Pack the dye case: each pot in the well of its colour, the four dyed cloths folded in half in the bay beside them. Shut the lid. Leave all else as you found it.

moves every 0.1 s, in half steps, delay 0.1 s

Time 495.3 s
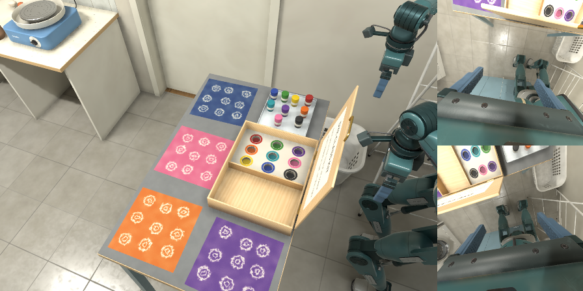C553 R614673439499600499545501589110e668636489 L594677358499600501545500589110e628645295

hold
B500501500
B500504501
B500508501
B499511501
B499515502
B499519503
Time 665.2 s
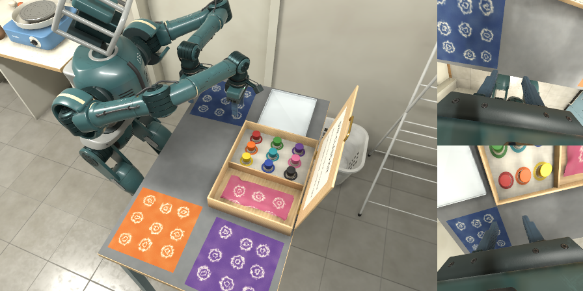C553 R507729474500600500461500408052e449672426 L464729492500600500461500408052e493681560

B500504500
B499509501
B495517502
B492523503
B491528503
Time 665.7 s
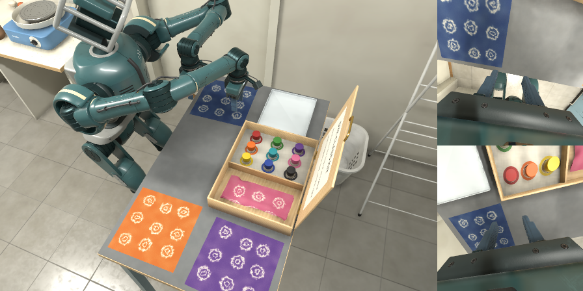C553 R508729480500600500461500408052e449672432 L465729497500600500462500408052e493681566

B490531503
B489534503
B488535503
B488535503
L500500500 B489534503
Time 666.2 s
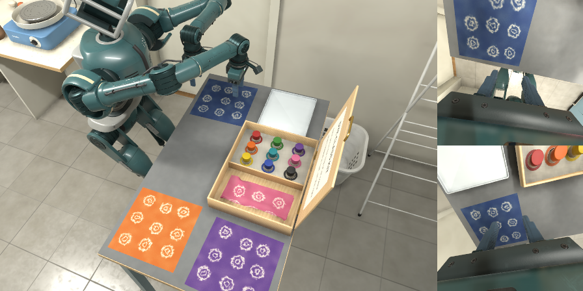C553 R510729500500600500462500407052e451672451 L466729517500600500463500407052e493681585

B490532503
B491528503
B492524503
B493520502
B495514502
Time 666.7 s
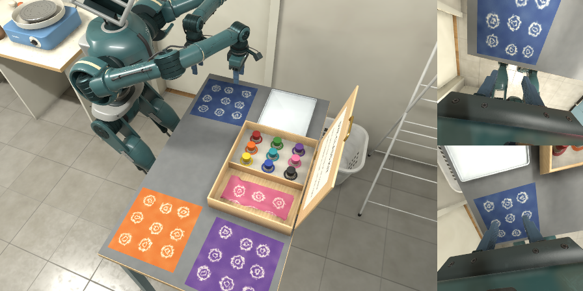C553 R511729518500600500463500407052e453672469 L467729534500600500464500407052e493681604

B498508501
hold
hold
hold
hold
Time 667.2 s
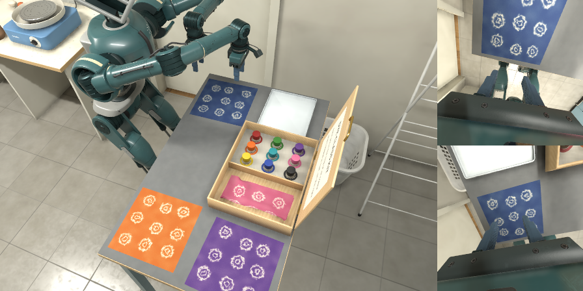C553 R511730521500600500463500407052e453672473 L468730537500600500464500407052e494681608

hold
R503506499 L503506499
R503514499499500497500 L503514499499500497500
R505528497497500495500 L504526495499500496500
R508540496498498493500 L506538494498500493500
R513554493499498491500 L511554493497498491500
